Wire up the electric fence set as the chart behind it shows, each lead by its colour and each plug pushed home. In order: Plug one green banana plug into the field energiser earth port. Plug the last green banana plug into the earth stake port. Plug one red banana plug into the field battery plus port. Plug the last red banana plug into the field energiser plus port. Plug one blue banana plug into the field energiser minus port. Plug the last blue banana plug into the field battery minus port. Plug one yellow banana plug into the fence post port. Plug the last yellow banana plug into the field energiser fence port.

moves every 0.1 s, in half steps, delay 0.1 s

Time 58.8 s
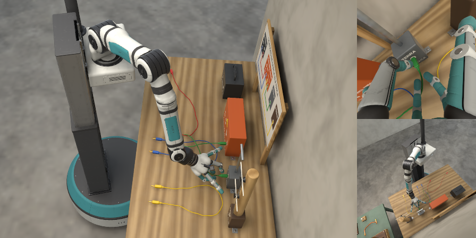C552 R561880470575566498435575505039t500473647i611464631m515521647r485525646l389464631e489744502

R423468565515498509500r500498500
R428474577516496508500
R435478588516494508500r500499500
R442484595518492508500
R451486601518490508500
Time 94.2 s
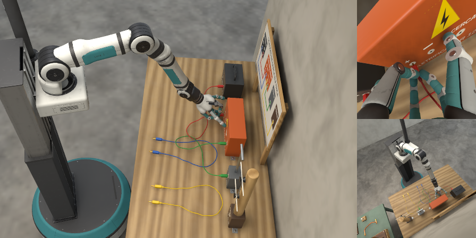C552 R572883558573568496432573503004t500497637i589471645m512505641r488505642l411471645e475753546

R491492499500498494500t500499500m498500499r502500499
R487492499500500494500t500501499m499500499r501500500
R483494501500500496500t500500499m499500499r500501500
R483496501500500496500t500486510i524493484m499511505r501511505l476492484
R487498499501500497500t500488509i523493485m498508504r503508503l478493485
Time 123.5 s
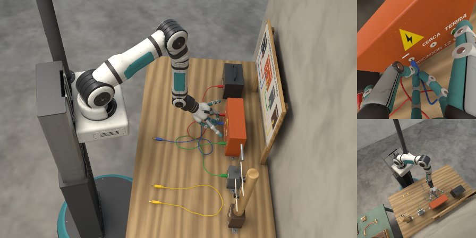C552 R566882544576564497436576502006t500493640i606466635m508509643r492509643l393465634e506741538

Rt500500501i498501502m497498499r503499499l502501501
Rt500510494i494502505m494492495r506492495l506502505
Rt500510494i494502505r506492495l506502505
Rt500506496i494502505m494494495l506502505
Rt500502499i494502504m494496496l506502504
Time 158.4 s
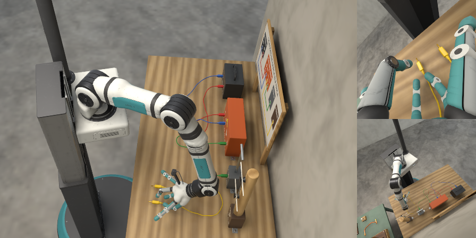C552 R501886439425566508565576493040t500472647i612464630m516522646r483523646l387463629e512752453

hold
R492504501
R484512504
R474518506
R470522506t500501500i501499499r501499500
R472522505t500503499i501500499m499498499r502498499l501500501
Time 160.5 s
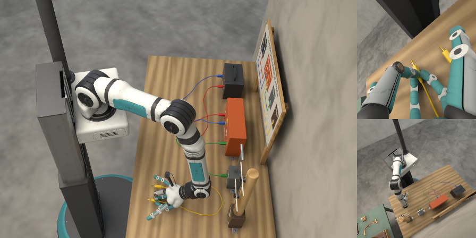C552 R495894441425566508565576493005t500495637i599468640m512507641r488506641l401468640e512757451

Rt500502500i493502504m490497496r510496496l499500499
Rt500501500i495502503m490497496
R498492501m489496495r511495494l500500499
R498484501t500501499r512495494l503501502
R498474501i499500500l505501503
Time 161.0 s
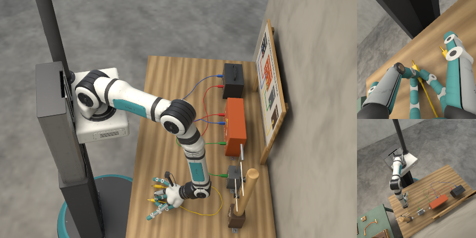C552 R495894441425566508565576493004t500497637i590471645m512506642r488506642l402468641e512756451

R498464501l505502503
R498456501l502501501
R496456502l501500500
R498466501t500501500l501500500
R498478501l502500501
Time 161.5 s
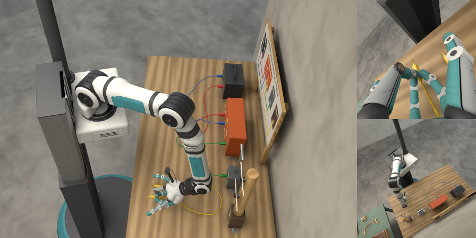C552 R495884441425566508565575493003t500497637i589471645m512506642r488505642l407470644e510747452

Rr513496494l503501501
Rl503501501
R498498501m488496494r513496493
hold
hold
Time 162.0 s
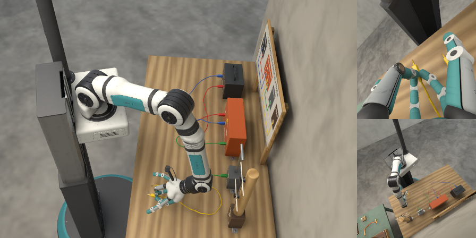C552 R495882441425566508565576493003t500497637i589471645m512506642r488505642l411471645e510745453

R498492501501504497500m488497494
R498484501500510496500
R499474498500520494500
R500466496499528492500
R502464495500534489500r514496493
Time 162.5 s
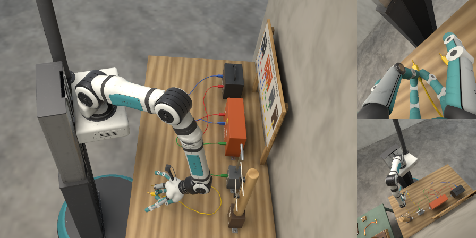C552 R495878441429568516567573485003t500497637i589471645m512506642r488505642l411471645e508741451

R504466494502536488500
R506468493502536488500
R507470495500538489500
R508472494500538489500
R508474492501538491500
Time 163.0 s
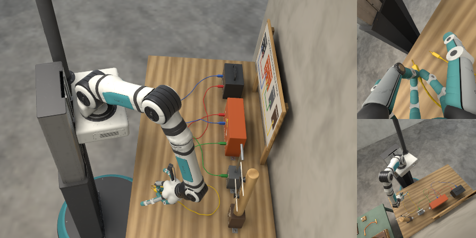C552 R497869440446575538565566463003t500497637i589471645m512506642r488505642l411471645e498731444

R507476495502538490500m487497495
R508478494502538490500
R508480494502536490500m487497494
R508482494503536492500r515496493
R508484494503538492500
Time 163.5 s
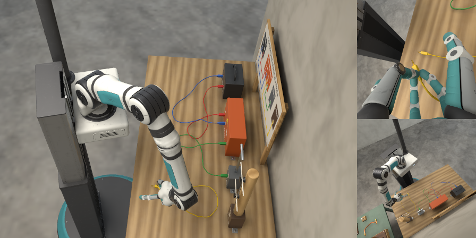C552 R501864438469578555554562443003t500497637i589471645m512506642r488505642l411471645e489725439

R510484494503538492500
R512484493503538492500t500499500r515496492
R512486493505538491500
R510488494506538493500
R513488495506538493500
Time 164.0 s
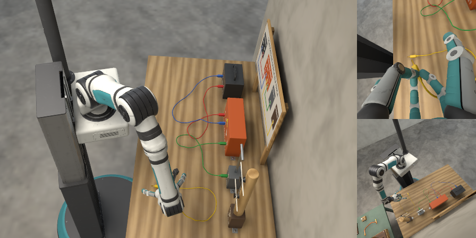C552 R505860436496577564534561429003t500497637i589471645m512505642r488505642l411471645e480722434

R513490495506538493500t500501500r515497493
R513492495507538495500m486498494
R515492494507538495500
R515494494507538495500
R515494494507538497500r515497492
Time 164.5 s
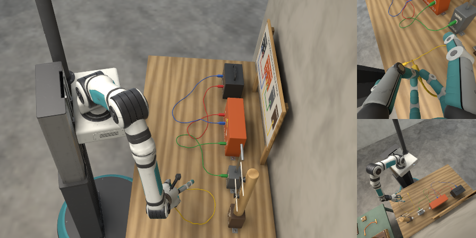C552 R510858434523572565511565425003t500497637i589471645m512506642r488505642l411471645e474721431

R516496496509538496500
R517498495509538496500
R519498494510538498500
R519500494508538499500t500500501
R519502494508536499500
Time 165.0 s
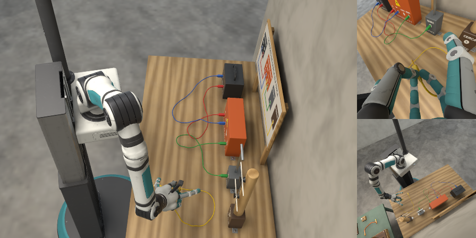C552 R516857432547566559486571431003t500497637i589471645m512506642r488505642l411471645e470721428

R521502493510536498500r516497492
R524504494511538500500
R526506494509538501500
R526508494509536501500
R527510493510536502500m485498493
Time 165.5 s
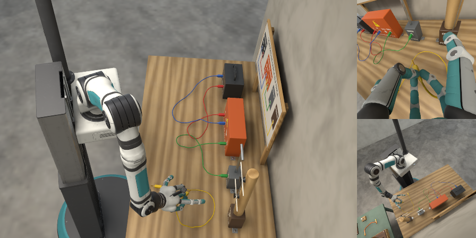C552 R523859429565561545464577447003t500497638i589471645m512506642r489506642l411471645e469722427

R530512494510536502500
R530514494510534502500
R532518493508534503500
R534520493506532504500
R536522492506530504500
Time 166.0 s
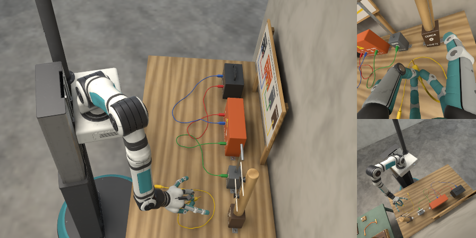C552 R532863427575560528447579469003t500497638i589471645m512506642r489506642l411471645e474725427

R538526493506530504500
R538530493506530504500
R541532494505528502500
R544534492503528503500
R549540493502526504500
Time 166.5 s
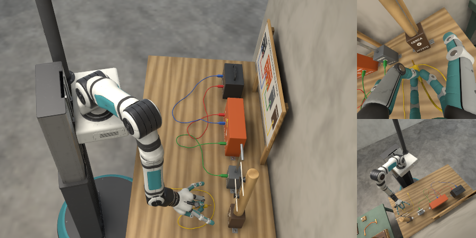C552 R544872424578562511439578490003t500497638i589471645m512506642r489506642l411471645e484732430

R550542496501522502500
R547540498501518502500
R540534498500514500500
R526522500499508498500r517497492
R512510502500504500500
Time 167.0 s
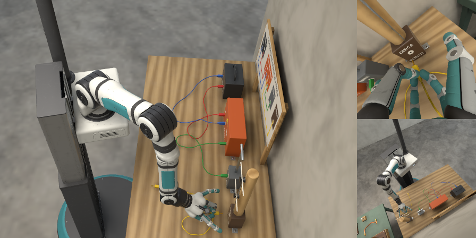C552 R556883422577563498437577501003t500497638i589471645m512506642r489506642l411471645e495742434

R502500499500502500500
R498498501t500500499m484498493
R498498501
hold
Rt500499500
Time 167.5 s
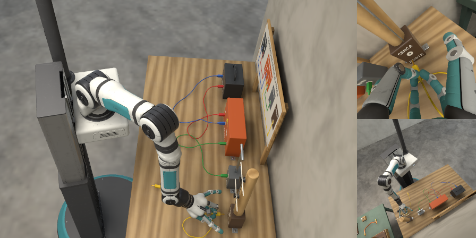C552 R558884422577563497437577502003t500497637i589471645m512506642r489506642l411471645e497743435

Rt500499501
Rt500502499m489496495r510496495
hold
hold
R503498501r511496494
R506496500499498503500t500501499
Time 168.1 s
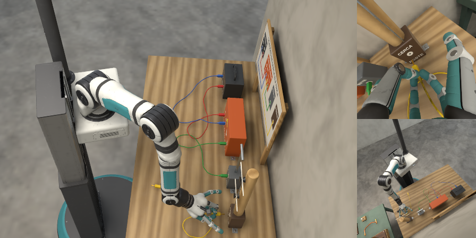C552 R558884422577563497437577502003t500497637i589471645m512506642r488505642l411471645e497743435

R513496499500498506500r512496494
R519496499501498508500
R519496499500498506500
R517496499500500504500
R514496498
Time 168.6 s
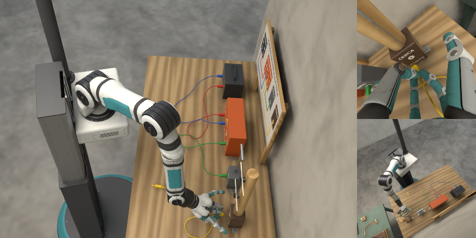C552 R562883421574567499433574501003t500497637i589471645m512506642r488505642l411471645e498742437

R513498499
R510498502500502500500
R510496502500504500500
R509496501
hold
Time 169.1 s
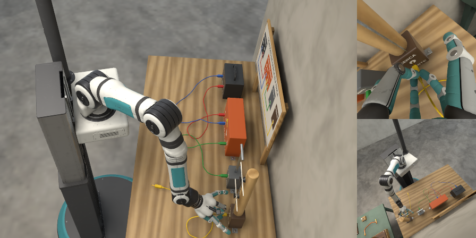C552 R565883421573568498432573503003t500497637i589471645m512506642r488505642l411471645e499742439

Rm488497494
hold
hold
R498496501499500498500t500499501m489498496r512497495
R496494500498500496500m494497497r509498496
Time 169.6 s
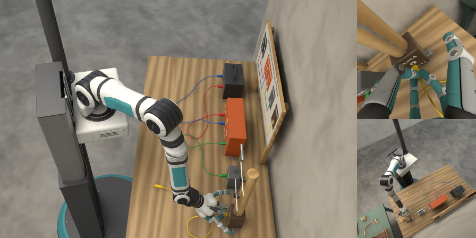C552 R566883421573568497432573503003t500497637i589471645m512506642r488505642l411471645e500742439

R491492499500500494500m497500499r503499499
R487490499500500494500t500500499m500500499r500500499
R483494501m500501500r500501500
R481496501498500496500t500486509i524492484m499510504r502510504l476492484
R486498502t500489508i523493485m497508503r504507503l478493485
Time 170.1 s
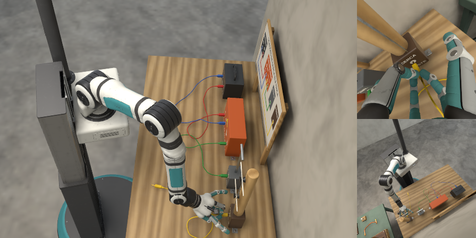C552 R563882421576565497435576502005t500496637i590471645m513506642r488506642l410471645e499742438

R488500503t500496504i513496491m495502500r505501500l487496491
Rt500495503i507498494m499502502r500503502l493498494
Rt500495502
Rt500498502r499502502
Rt500504501m499498501r502497501
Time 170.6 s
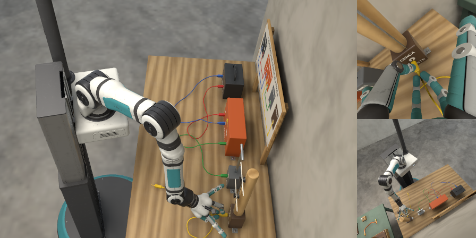C552 R562882421577564497436577502018t500483646i613463629m510514646r490514646l388463629e498742437

Rm497496500r503496500
Rt500502500m498497500r502498500
Rt500503497i499500501m498497497r502497497l501500501
R504498500t500501500m497497499r502498499l501500500
R509498501r503498499
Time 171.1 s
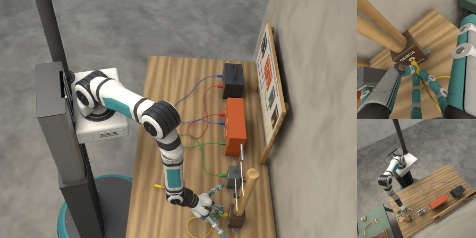C552 R562882421576564497436577502011t500489645i613463629m509511646r491510646l387463629e498742437

R512496502t500499501m496497500l500500499
R513492501i500500499l498499498
R517490499r503498499l498499498
R522490500i501500499m496497498r504497499
R525488498r504496498l496499496
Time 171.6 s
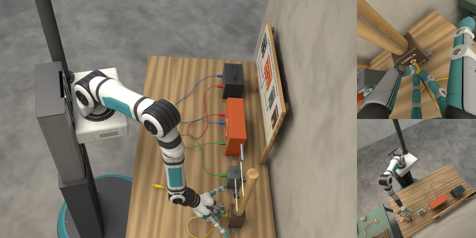C552 R563881421576565497435576503012t500488646i610464632m508512648r491512648l391464632e498741438

R527488497i502499498m496494497r505494497l496499496
R527490497i504499496m496493496
R523492499i503499497m496492496r505492496l497499498
R519494499m495490495r505490495
R512500497i503499497m495488494r505488494l497499497
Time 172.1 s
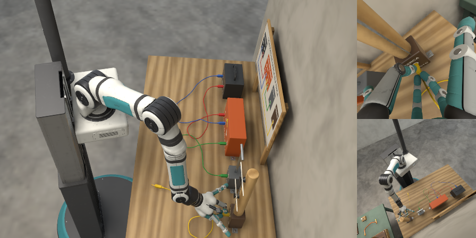C552 R565880421575566497434575503016t500488646i611464631m509516649r492516649l390464631e499740440

R506506498500500496500m494487493r505487493
R499508498t500498500m495489493r505489493
R497504499t500496500m497494494r503493494
R498502501t500498500m496494495r505494495
R496498502t500496500m498499496r503499496
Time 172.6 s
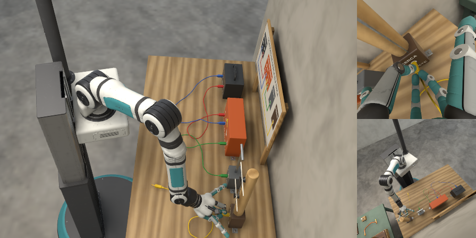C552 R564882421576565497435576503010t500485646i611464631m509508645r491508645l387463629e499742438

Rt500496500m499503498r502502497
R496498500m500505499r501504498
Rm502507502r500505500
Rm502507503r500506502
Rm502505503r500507503
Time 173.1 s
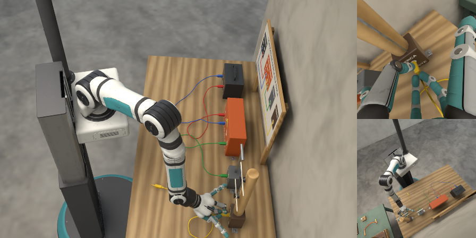C552 R564882421576564497436576503015t500481646i611464631m509512643r491509642l387463629e499742438

R496498502t500497500m504505502r498510503
R488492503t500493500m505506502r495513503
R473484503501498502500t500491500m506507501r492514502
R448474506502496504500r494507502
R427464511502492504500t500497500r497501500
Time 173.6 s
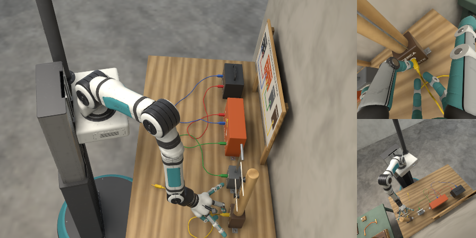C552 R560880421576565498435576502037t500474646i612464630m514520646r485524646l387463629e497740437

R414460518503486503500r499497500
R412464523503480503500
R418470527503478501500
R428476530504476498500
R437480531504474498500
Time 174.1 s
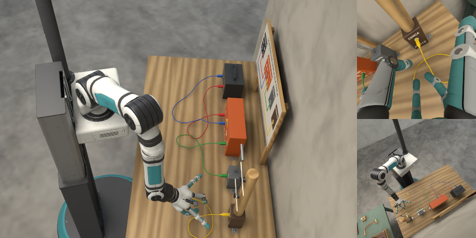C552 R538871427574567511433574494040t500472646i612464630m516522646r483523646l387463629e484729432

R442484528501472497500
R449488528500470496500
R455490527500470496500
R461492527500468496500
R466494527500466496500
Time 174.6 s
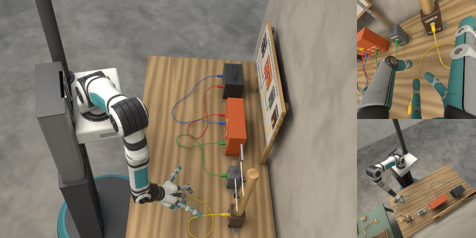C552 R524867435570564530440577477040t500472646i612464630m516523646r483522646l387463629e474726427

R470496526498464494500
R473498524498464494500
R477498523498464494500
R479500522496464495500
R482500520496462495500
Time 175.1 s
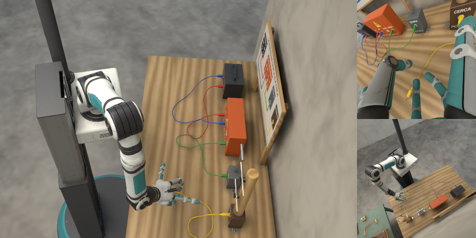C552 R516867441560562551455579458040t500472646i612464630m516523646r483522646l387463629e471727424

R484500520496462495500
R486502519494462496500
R490502517494462496500
R492502516494462496500
R492502516495462498500
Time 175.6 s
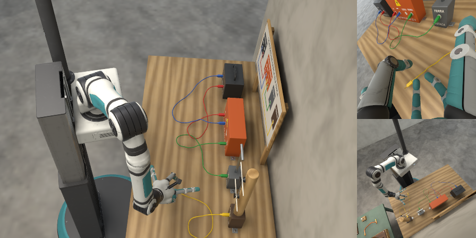C552 R512867446542563566477578441040t500472646i612464630m516523646r483522646l387463629e474729425

R494502516495462498500
R495502515495464498500
R495502513495464498500
R495504515495462498500
R497504514493462499500
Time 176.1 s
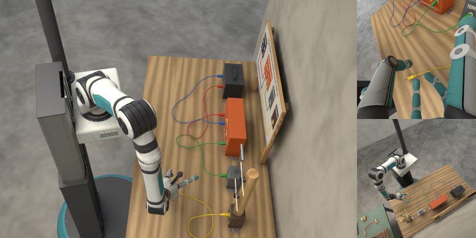C552 R510868450518565573501575433040t500472646i612464630m516523646r483522646l387463629e480730428

R497504514493462499500
R496504512496462500500
R496504512496462500500
R498506512496462500500
R499506513494462500500
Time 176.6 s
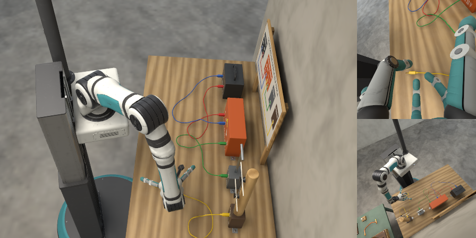C552 R508870453493569572526571435040t500472646i612464630m516523646r483522646l387463629e488731434

R499506513494462502500
R498506512496462502500
R498508512496462502500
R498508512496462502500
R500508511494464502500
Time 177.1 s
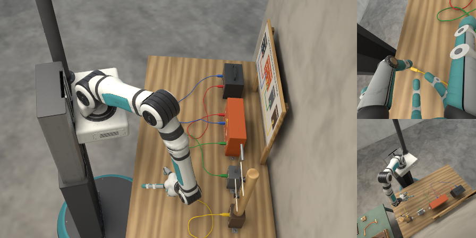C552 R508873456467571562547569445040t500472646i612464630m516523646r483522646l387463629e497733441

R500510511495464504500
R498510512497462503500
R498512510497462503500
R496512510495462504500
R496514510496462506500
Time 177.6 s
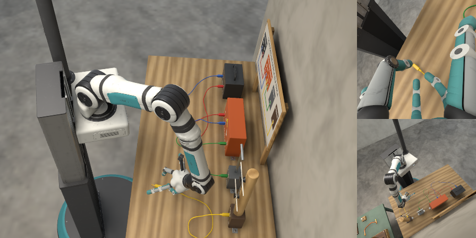C552 R507876458446572544562569462040t500472646i612464630m516523646r483522646l387463629e505737450

R496518510496462506500
R495520509498464505500
R492522508499464507500
R492524508497466508500
R490524506497472508500
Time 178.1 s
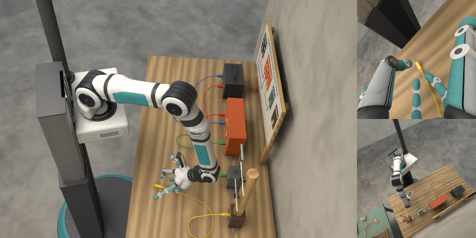C552 R505882459430569520567573484040t500472646i612464630m516523646r483522646l387463629e513743460

R489520505499478507500
R491514504500486504500
R494506502
R496502500500498500500
R497500499
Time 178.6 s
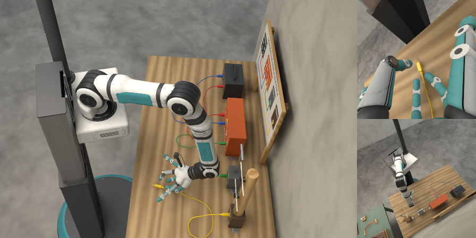C552 R504886460425566509565575492040t500472646i612464630m516523646r483522646l387463629e517749466

hold
hold
hold
R491504499500508500500
R482512499500516500500
R474520500500518500500
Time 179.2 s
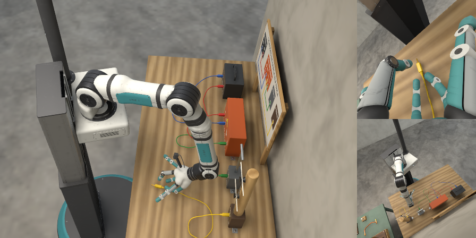C552 R503887460425565512565576490040t500472646i612464630m516523646r483522646l387463629e516750465

R470524502500518500500t500501500i501500499m500499500r501499500
R473524503t500503499m499498499r502498499l501500501
R480520504t500501500m500499500r501500500l500501500
R489516505l500501500
R496512502t500506497i501500499m497496498r503496498l502501502
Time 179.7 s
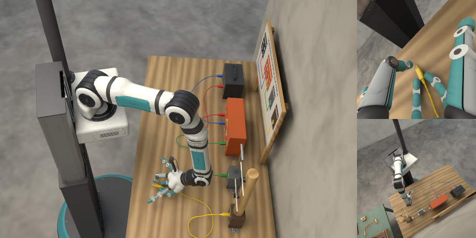C552 R497893461427565519563576484037t500474646i611464631m516521646r485522646l388464630e516754460

Rt500500501i502499498m499500500r500500501l499499499
R500502500t500501500m499500500r501501500l500499500
Rt500506497i500499500m496497498r504497498l504501503
Rt500515493i496501503m492491495r508491495l506502505
Rt500518491i494502505m490488493r510488493l506502505
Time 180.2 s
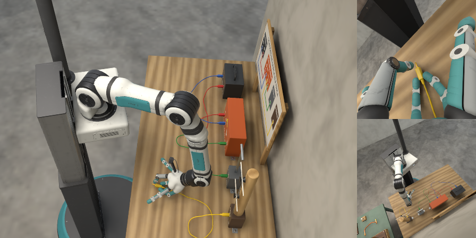C552 R497894461427565519563576484027t500479644i610464632m514517644r487517644l390464632e516755460

Rt500512494i494502505l506502505
Rt500507497i494502505m490492495r509492495l506502505
Ri494502505l506502504
Rt500502500m490496496r510496496l506502504
Rt500502500m490496496r510496496l506502504
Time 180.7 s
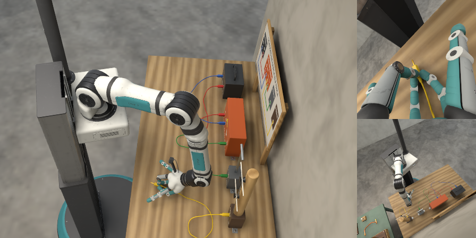C552 R497894461427565519563576484005t500495637i601467639m512506641r488507641l399467639e516755460

Rl507502504
Rl507502504
Rt500497501m492499497r508499497l506502503
R498492501t500499500m490498496r510498496l505502502
R498484501t500501499m490497495r510497495
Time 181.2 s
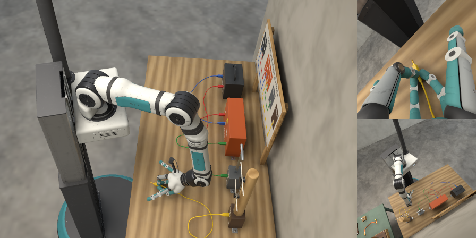C552 R497894461427565519563576484005t500495637i600467640m512505642r488506642l408470644e516755460

R498474501l502501501
R496464502t500500501i498501501m491499497r509499497l503501501
R498458501i499501501m491498496r509498496l502501501
R497456499t500501500m490497496r510497496l501500500
R497466499t500504498i499501501m488495495r512495495l499500500
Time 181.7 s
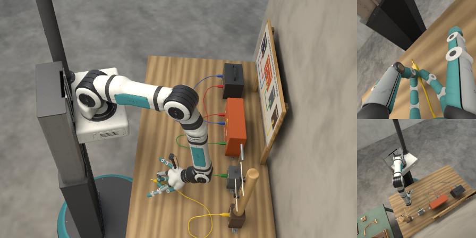C552 R497885461427566519564575484005t500496638i599468641m512505642r488506642l413472646e514748460

R498478501i500500499
R498490501t500503499m488495494
R498496501
Rr512495493
hold
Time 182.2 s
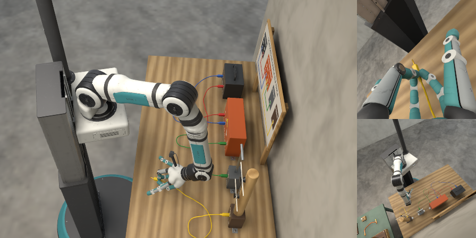C552 R497882461427565519563576484003t500498637i595469643m512505643r488505643l411471645e513744461

R498498501m487495493
R498492501500496500500t500501499
R499484503499490498500
R501476508497480499500r513495493
R502470516496472502500
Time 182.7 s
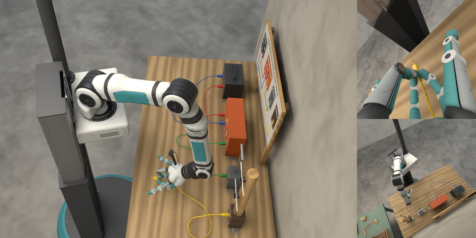C552 R497879461426566515565575487003t500498637i595470644m512505642r488505642l411471645e513742462

R503468523496466502500
R504468524496462502500
R504472526496462502500
R505474528496462502500
R505476528497462503500t500501500
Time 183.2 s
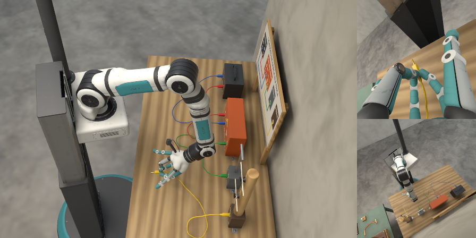C552 R499872466425565487565576506003t500498637i595470644m512505642r488505642l411471645e515734478

R505478528497460503500
R505480528496460502500
R505480528496462502500
R505482528499462503500r514496493
R505484528499462503500m486495492
